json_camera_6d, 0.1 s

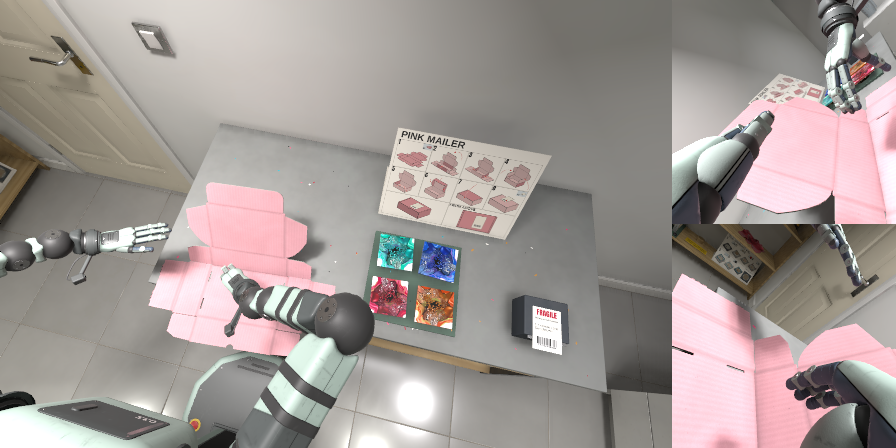R -271 176 909, -10 35 93, -69 -69 19, 81, tips 13 -17 100, 18 93 102, 4 94 103, -10 94 100. L -504 69 903, 44 31 84, -85 45 28, 25, tips 47 -87 62, 22 -120 81, 4 -129 86, -15 -122 82. Base. Camera 1819, 0 -39 -92
{"right": {"position": [-0.271, 0.176, 0.909], "rotation": [-0.713, 0.629, -0.310, -0.695, -0.694, 0.188], "gripper": 0.081, "thumb": [0.013, -0.017, 0.100], "index": [0.018, 0.093, 0.102], "middle": [0.004, 0.094, 0.103], "ring": [-0.010, 0.094, 0.100]}, "left": {"position": [-0.504, 0.069, 0.903], "rotation": [0.296, 0.836, -0.462, -0.846, 0.454, 0.279], "gripper": 0.025, "thumb": [0.047, -0.087, 0.062], "index": [0.022, -0.120, 0.081], "middle": [0.004, -0.129, 0.086], "ring": [-0.015, -0.122, 0.082]}, "base": [0.000, 0.000, 0.000]}

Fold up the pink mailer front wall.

{"right": {"position": [-0.262, 0.182, 0.939], "rotation": [-0.632, 0.707, -0.317, -0.775, -0.589, 0.230], "gripper": 0.081, "thumb": [0.013, -0.013, 0.102], "index": [0.018, 0.089, 0.104], "middle": [0.004, 0.090, 0.105], "ring": [-0.010, 0.091, 0.102]}, "left": {"position": [-0.496, 0.121, 0.896], "rotation": [0.355, 0.800, -0.483, -0.843, 0.497, 0.204], "gripper": 0.025, "thumb": [0.047, -0.088, 0.063], "index": [0.022, -0.120, 0.081], "middle": [0.004, -0.129, 0.086], "ring": [-0.014, -0.121, 0.082]}, "base": [0.000, 0.000, 0.000]}
